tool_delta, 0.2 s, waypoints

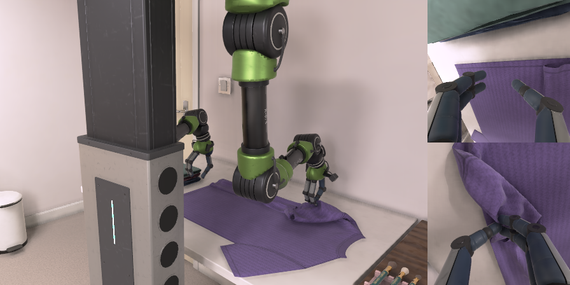R 373 526 1219, 0 100 0, -79 0 -62, 0, tips 0 -3 141, 12 7 144, -12 7 144. L -65 504 1447, -23 94 -24, 82 32 47, 44, tips 0 31 146, 12 -29 147, -12 -30 147. Base. Camera 590, 0 25 97, 100 -1 0

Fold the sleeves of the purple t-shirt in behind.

R503505491501500500500t500516491i500486493m500485492 L500500500t500500500i500500500m500501500 B500500500
